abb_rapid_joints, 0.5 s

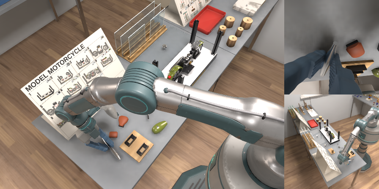R joints -21 79 58 4 77 -147, 542 211 777, -55 -14 -82, -17 -95 27, 13. Torso joints 267. Base. Camera 195 397 1706, 36 -42 -83, -78 -63 -2
MoveAbsJ [-20.8,78.9,58.2,3.9,77.1,-146.8], vmax, fine, tool0;
g_MoveTo 13.4;
Set_torso [266.6];
Set_base [0.0,0.0,0.0];

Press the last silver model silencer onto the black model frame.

MoveAbsJ [-20.8,79.1,58.0,3.8,77.1,-146.7], vmax, fine, tool0;
g_MoveTo 23.5;
Set_base [0.0,0.1,0.0];
